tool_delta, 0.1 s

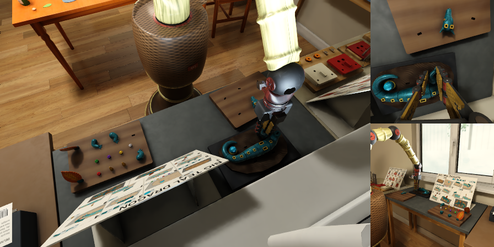R 276 628 343, 13 99 3, 95 -14 29, 23. Camera 694, -1 86 51, 100 2 0

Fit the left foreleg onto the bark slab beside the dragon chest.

R500499505500500500494
